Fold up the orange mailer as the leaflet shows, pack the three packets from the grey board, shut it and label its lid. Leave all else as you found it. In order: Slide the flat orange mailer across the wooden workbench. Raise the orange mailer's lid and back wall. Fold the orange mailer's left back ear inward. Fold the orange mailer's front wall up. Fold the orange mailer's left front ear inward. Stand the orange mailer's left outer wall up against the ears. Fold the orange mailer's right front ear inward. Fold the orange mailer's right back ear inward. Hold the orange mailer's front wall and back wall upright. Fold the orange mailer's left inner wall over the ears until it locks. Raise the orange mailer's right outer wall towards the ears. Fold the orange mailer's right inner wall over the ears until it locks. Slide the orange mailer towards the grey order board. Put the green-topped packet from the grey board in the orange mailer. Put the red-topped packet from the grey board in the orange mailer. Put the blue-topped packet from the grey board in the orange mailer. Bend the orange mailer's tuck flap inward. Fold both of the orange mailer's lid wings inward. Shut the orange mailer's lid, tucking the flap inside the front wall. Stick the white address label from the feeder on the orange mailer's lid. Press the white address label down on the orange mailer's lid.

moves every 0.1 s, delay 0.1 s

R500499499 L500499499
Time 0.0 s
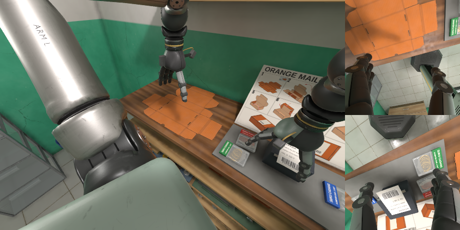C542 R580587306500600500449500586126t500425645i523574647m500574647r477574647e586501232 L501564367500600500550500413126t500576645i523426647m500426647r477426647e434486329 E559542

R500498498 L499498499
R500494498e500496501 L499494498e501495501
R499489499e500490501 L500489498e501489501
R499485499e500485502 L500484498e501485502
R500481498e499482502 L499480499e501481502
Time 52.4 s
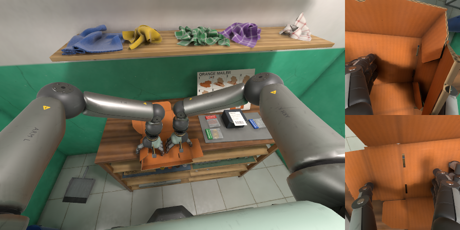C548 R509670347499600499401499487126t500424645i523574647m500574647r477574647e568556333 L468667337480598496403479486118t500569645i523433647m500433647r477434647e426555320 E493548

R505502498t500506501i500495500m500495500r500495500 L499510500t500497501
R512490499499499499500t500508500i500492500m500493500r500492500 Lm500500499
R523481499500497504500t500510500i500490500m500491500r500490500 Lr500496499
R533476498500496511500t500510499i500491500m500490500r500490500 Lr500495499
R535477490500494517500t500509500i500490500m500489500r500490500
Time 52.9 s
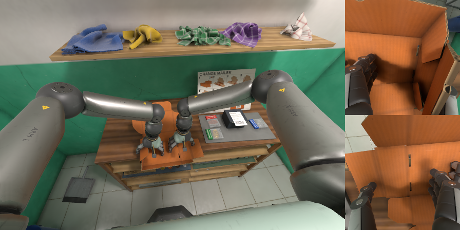C548 R515666346497600499401497485117t500432645i523566647m500567647r477566647e576553331 L469667337480598496403480487118t500569645i523433647m500433646r477434647e426555319 E493548

R527478480500492522500t500507500i500490500m500489500r500489500 Li500501500
R521477472500490527500t500506500i500489500m500489500r500489500e580500452
R518476466500489530500t500506500i500489500m500489500r500489500e576505442
R515481461500489530500t500507499i500489500m500488500r500488500e563512437 Lt500498500r500494499
R512490455500490529500t500507499i500489500m500488500r500488500e548515441
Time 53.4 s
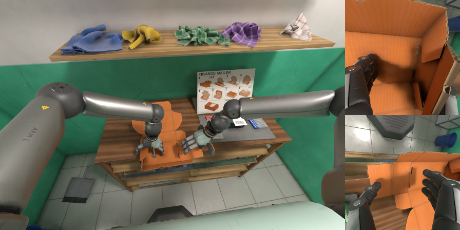C548 R527652334455589496416456470091t500442646i523551647m500551647r477551647e618551308 L468667337480598496403480487117t500569645i523433647m500433646r477435647e425555319 E493548

R507499455500491526500t500508499i500489500m500488500r500488500e533516451 L499510500r500493499
R501508459500493521500t500509500i500489500m500488500r500489500e519518466
R493516470500495513500t500510500i500495500m500495500r500495500
R486522481t500510500i500495500m500495500r500495500 Lr500492499
R479520493t500510500i500496500 Li500499500
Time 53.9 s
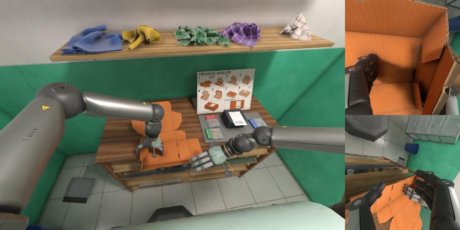C548 R529652313423563488446427458064t500453645i523536647m500535647r477535647e633560287 L468667337480598497403480487117t500568645i523434647m500433646r477435647e425555320 E493548

R473510502500500501500t500510500 Lr500491499
R475501510t500508499i500495499m500495499r500495499 Lt500499501
R486496517t500521496i500487498m500488498r500488498 Lt500500501r500490498
R491492521t500501500i500499500m500500501r500499500
R492490523t500504500i500499500m500501500r500501500
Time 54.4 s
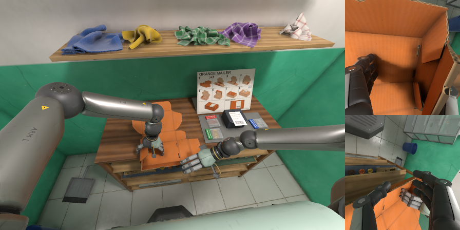C548 R518657315422562487448426458045t500467644i523530646m500529646r477529646e627565296 L468667337481598497403480487117t500568645i523433647m500433646r477435647e425555319 E493548

R487491522t500494502i500506501m500506501r500506501 Lr500489497
R480493518t500495501i500504500
R477496511t500495501
R476500503e485502516 Lt500498500r500488496
R483499502501500500500 Li500501500r500489497
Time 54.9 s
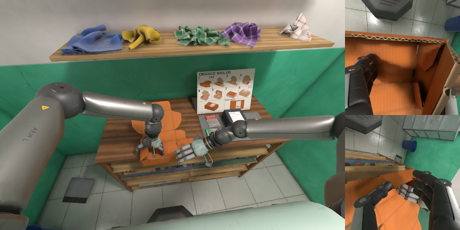C548 R510653324423562487447426459048t500466645i523531647m500531647r477531647e621565303 L468667338480598497403480486118t500569645i523432647m500433646r477434647e425555319 E493548

R494496504503498500500
R509489511506495500500
R524482519510493500500 Li500503501
R532485530511492500500 L499510494m500501501r500495498
R532492539511491500500t500499500 L498510494i500505502r500499500
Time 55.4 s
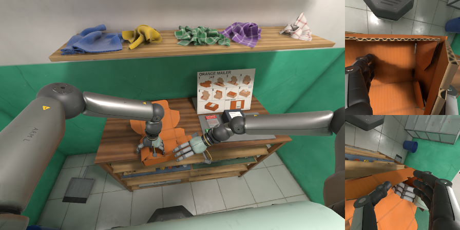C548 R511649327424564487449429451048t500466645i523532646m500532647r477532647e622561304 L469668338481598497403480484119t500568645i523430645m500431645r477425645e425555319 E493548

R521499529507493500500t500501500 Li500506502r500505501
R508500513 L497511495m500502502r500508502
R500500501501500500500 Lt500500501i500506502m500502502r500508502
Li500506502m500502502r500508502
R500500499 Li500506502r500507502
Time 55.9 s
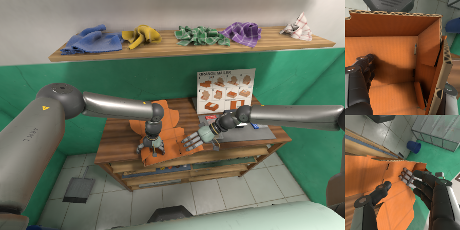C548 R521647339425565487455435439048t500466645i523532646m500532647r477532647e622558303 L469668338481598496403481485119t500569645i523431646m500432646r477429645e425555319 E493548

R506501512503498500500 Lt500499500i500506502m500503502r500506502
R516502531508496501500 Li500506502r500506502
R519505541509495502500e489498513
R515510543508494502500 Lt500498500r500506501
R505517539505496501500
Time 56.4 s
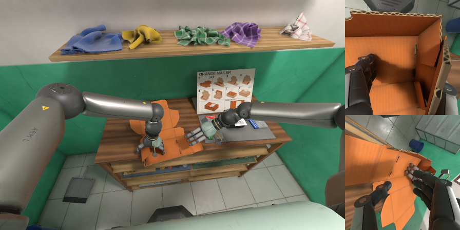C548 R527649350424564489459440431048t500466645i523532646m500532647r477532647e620557306 L469668338482598496403481485119t500569645i523433647m500433647r477432646e425555319 E493548

R495524533 Lr500505501
R488524525
R485519516
R478512505 Lt500499501r500502501
R470505492
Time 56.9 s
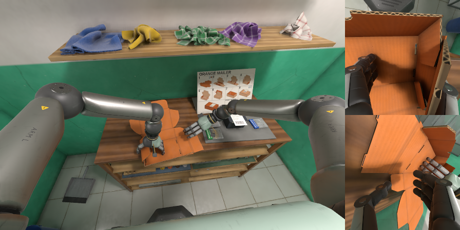C548 R524660367424564489462443427048t500466645i523532646m500532647r477532647e606565316 L469668338482598496403482485118t500568645i523433647m500433647r477435647e424555318 E493548

R470499484
R478495481 Lr500501501
R483492477t500508499 Lm500499500r500499500
R488488473t500513499 Li500501500r500496500
R486487471499497502500t500516499e508493496 L497511497i500499500m500495499r500493499
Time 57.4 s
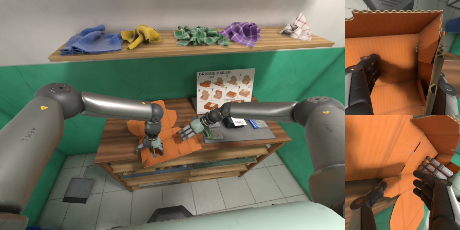C548 R514659361425566492459445427059t500455645i523532646m500532647r477532647e606565316 L468667337481598496403481485114t500569645i523437648m500438648r477440648e424555319 E493548

R488489477t500505500 Lt500497501i500499500m500495499r500492499
R484491482 Li500499500m500496499r500493499
R479495488t500498500 Lm500496499r500493498
R480498493500499500500 Li500500499r500492498
R486498497501499500500 Lt500498500m500496499
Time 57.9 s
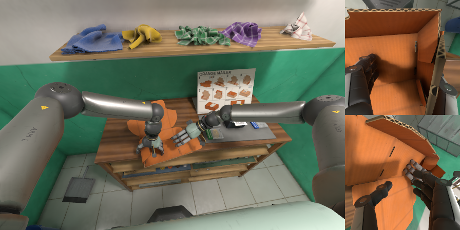C548 R506654350424564490462444427047t500468645i523532646m500532647r477532647e609563315 L468667338481598497403481485116t500568645i523434647m500435647r477437647e425555319 E493548

R502492496505495500500 Li500500499m500496499r500491498
R522483493511490499500 Lt500499500i500499500m500496499r500491498
R531481492516486499500 L500510497r500490498
R531486492520482500500 Lm500496499
R527492494522479501500e513483491 Li500499500r500490498
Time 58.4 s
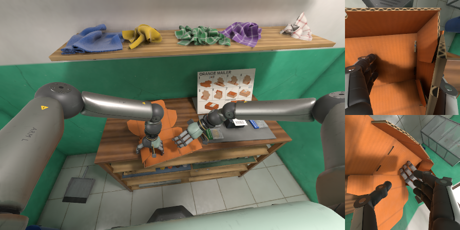C548 R510648346426567490472456414048t500466645i523532646m500532647r477532647e613558312 L468667337481598497403480485116t500567645i523434646m500433647r477436647e425555319 E493548

R524497497523478501500e510488492 Lt500501500r500489498
R521499499522479501500e510496491
R518500498519481500500e508498493 L501510498r500488497
R512500498513487500500 Lm500501500
Lm500502501r500487497
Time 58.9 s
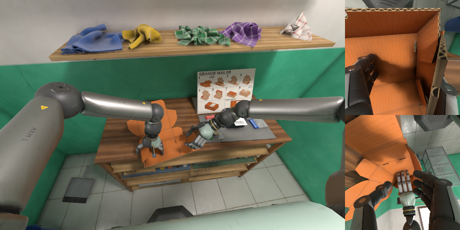C548 R523646344430571490509496401048t500466645i523532646m500532647r477532647e620552306 L468667338480598497403480485121t500569645i523433647m500430646r477436647e425555319 E493548

Lm500503501r500486496
Lr500485496
hold
R500500500 Lr500484496
Lr500484495
R499501501 Lr500483495
hold
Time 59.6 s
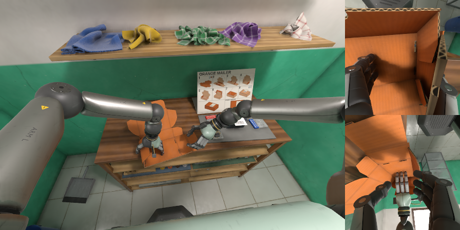C548 R524646344430571491514500401048t500466645i523532646m500532647r477532647e621552306 L468667338480598497403480485119t500569645i523433647m500432647r477436647e425555319 E493548

R499500501 Lr500482494
Lt500499500
Lm500501500r500481494
hold
L501510497499500505500m500502500
L501511497500500506500r500480493
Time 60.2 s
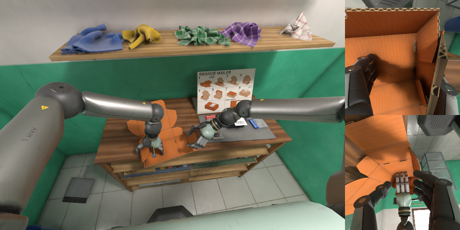C548 R524646345430571490514500401048t500466645i523532646m500532647r477532647e620552306 L468667337480598498403480485118t500569645i523432646m500433646r477434647e425555319 E493548

Lr500494497
L498511497499500506500r500510503
Lr500514505
L498512497m500498500r500512504
Li500498501
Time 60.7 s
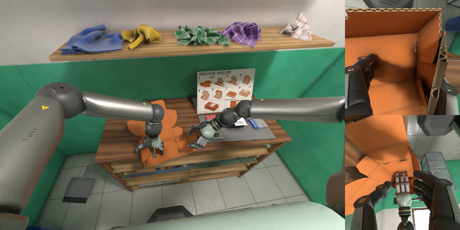C548 R524646344430571490514500401048t500466645i523532646m500532647r477532647e620552306 L468667337480598498403480485117t500569644i523434646m500435646r477428645e425555319 E493548

R500500500 Lt500498501
Lm500497500
Li500497501
Lt500498501m500497500
L498512497499500506500m500497500
Lm500496500
Lt500498501i500497500
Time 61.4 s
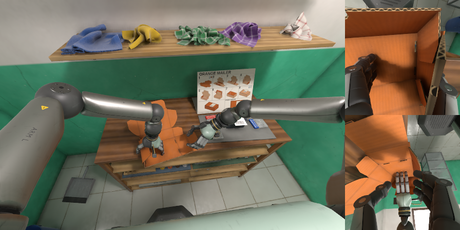C548 R524647345430571490514500401048t500466645i523532646m500532647r477532647e620552306 L468667338481598497403481485117t500569645i523434647m500434647r477432646e424555319 E493548

L499511497499501506500
L498512499499504506500m500496499
L498512501500507506500
L498512502500509507500
L498511503499509507500
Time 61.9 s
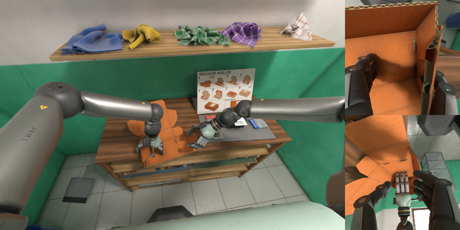C548 R524647345430571490514500401048t500466645i523532646m500532647r477532647e620552306 L468667339481598499402481491118t500569645i523432647m500433647r477432646e424554319 E493548

L498512503499509506500
L498512503500508506500i500501500
L498512503500508506500i500502500m500497499
L498512503500508507500t500498500i500503500
L498512501500505507500i500505501
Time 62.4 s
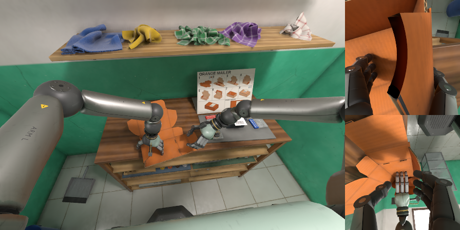C548 R524646345430571491514500401048t500466645i523532646m500532647r477532647e620552306 L468667342481598502402481507119t500569645i523429646m500432646r477434647e425553319 E493548

hold
Li500507502m500498500
Lr500498500
Lt500499500i500508502
Li500509502r500497500
R501500500498501500500
R507500498490507499500 Li500509503m500499501
R514500497482513498500
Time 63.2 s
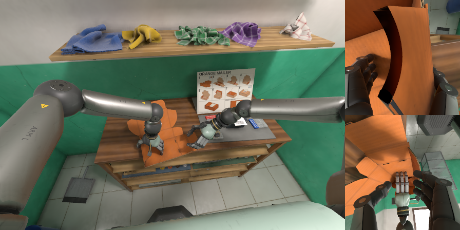C548 R525647345430571490512497401048t500466645i523532646m500532647r477532647e620552306 L468667342481598503402481509118t500568645i523432646m500432646r477434647e425553319 E493548

R518500497478516497500 Lt500500501i500508503r500496500
R519500496475518497500
R518501494474518497500
R515503490475518497500 Li500508502r500495499
R509508481476518497500 Lt500498501
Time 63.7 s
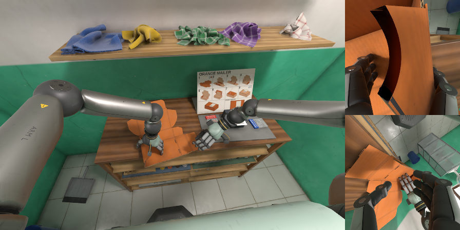C548 R534647342429567481480455413048t500466645i523532646m500532647r477532647e623554302 L468667342481598503402481509120t500570645i523432646m500433647r477435647e425553319 E493548

R504511473476518497500e508509491 Li500509502
R499514470477516497500e505508492 Lt500497501m500499500r500494499
R495516472481513498500
R490519479489508499500 Lr500494498
R485520486
